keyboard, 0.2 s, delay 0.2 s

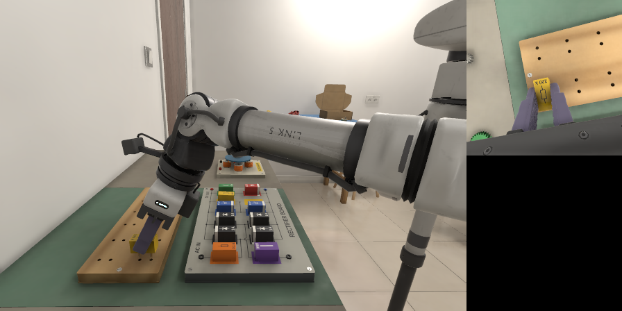R -142 248 329, -46 89 -2, -2 1 100, 19. Base. Camera 307, 0 29 96, 100 -1 0

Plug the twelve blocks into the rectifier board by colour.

> d27 r7 w27 i1 x19
